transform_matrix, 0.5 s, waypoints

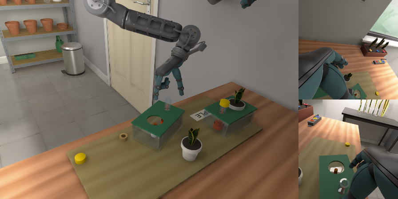R 457 -167 151, 33 -9 -94, -22 -97 1, 61, tips 15 -6 124, 15 97 125, 6 44 75, -10 40 66. L 485 25 488, -25 -79 -57, -96 11 27, 96, tips 15 12 123, 21 -106 124, 4 -106 125, -13 -107 122. Camera 942 -614 541, -68 50 -54, 57 82 4
right matrix: 0.917 -0.222 0.331 0.457 -0.204 -0.975 -0.088 -0.167 0.343 0.013 -0.939 0.151; gripper: 0.061; thumb: 0.015 -0.006 0.124; index: 0.015 0.097 0.125; middle: 0.006 0.044 0.075; ring: -0.010 0.040 0.066
left matrix: 0.151 -0.956 -0.252 0.485 -0.609 0.110 -0.785 0.025 0.778 0.272 -0.566 0.488; gripper: 0.096; thumb: 0.015 0.012 0.123; index: 0.021 -0.106 0.124; middle: 0.004 -0.106 0.125; ring: -0.013 -0.107 0.122

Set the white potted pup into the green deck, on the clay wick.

right matrix: 0.897 0.141 0.420 0.509 0.132 -0.990 0.050 -0.191 0.423 0.010 -0.906 0.147; gripper: 0.051; thumb: 0.015 0.001 0.125; index: 0.015 0.093 0.126; middle: 0.006 0.043 0.074; ring: -0.010 0.041 0.066
left matrix: 0.151 -0.956 -0.251 0.485 -0.609 0.110 -0.785 0.025 0.779 0.271 -0.566 0.488
